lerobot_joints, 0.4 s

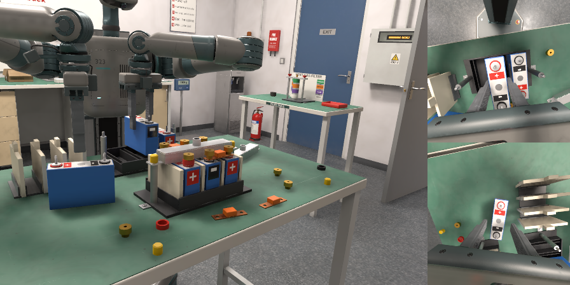R joints 108 37 -101 98 -76 88 -25, 619 -197 154, 0 1 -100, -99 10 0, 68. L joints 98 18 -83 133 -78 91 -53, 374 21 132, 0 0 -100, -21 98 0, 46. Torso joints 649. Base. Camera 1440 -287 378, -85 46 -26, 47 88 5
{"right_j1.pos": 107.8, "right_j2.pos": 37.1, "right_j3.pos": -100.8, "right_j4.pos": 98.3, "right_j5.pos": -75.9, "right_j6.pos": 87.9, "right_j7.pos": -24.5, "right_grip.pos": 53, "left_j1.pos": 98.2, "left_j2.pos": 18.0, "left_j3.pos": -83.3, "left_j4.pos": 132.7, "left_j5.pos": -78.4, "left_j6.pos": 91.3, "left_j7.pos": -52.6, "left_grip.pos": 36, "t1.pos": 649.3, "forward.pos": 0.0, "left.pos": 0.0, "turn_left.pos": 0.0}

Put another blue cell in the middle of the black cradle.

{"right_j1.pos": 107.8, "right_j2.pos": 37.1, "right_j3.pos": -100.8, "right_j4.pos": 98.3, "right_j5.pos": -76.0, "right_j6.pos": 87.8, "right_j7.pos": -24.5, "right_grip.pos": 53, "left_j1.pos": 98.0, "left_j2.pos": 17.7, "left_j3.pos": -83.7, "left_j4.pos": 132.9, "left_j5.pos": -78.9, "left_j6.pos": 91.4, "left_j7.pos": -52.2, "left_grip.pos": 22, "t1.pos": 649.7, "forward.pos": 0.0, "left.pos": 0.0, "turn_left.pos": 0.0}
